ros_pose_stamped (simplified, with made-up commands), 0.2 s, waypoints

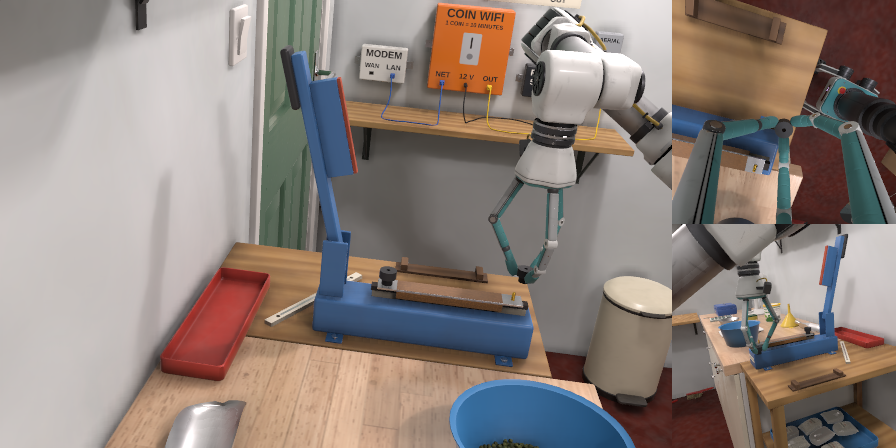R 400 62 85, 0 0 -100, -100 10 0, 19, tips 0 -15 199, 14 9 199, -14 8 199. Camera 439 1080 545, 23 -89 -39, -96 -28 8
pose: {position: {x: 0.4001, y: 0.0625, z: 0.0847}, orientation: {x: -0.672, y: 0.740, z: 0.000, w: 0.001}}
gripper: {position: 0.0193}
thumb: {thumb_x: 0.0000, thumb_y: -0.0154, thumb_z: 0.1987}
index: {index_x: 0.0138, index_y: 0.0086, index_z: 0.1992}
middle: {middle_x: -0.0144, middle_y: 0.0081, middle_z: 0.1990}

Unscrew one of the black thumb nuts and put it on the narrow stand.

pose: {position: {x: 0.3969, y: 0.0452, z: 0.0599}, orientation: {x: -0.442, y: 0.897, z: 0.001, w: 0.001}}
gripper: {position: 0.0045}
thumb: {thumb_x: 0.0000, thumb_y: -0.0087, thumb_z: 0.1970}
index: {index_x: 0.0051, index_y: 0.0036, index_z: 0.1962}
middle: {middle_x: -0.0035, middle_y: 0.0010, middle_z: 0.1950}
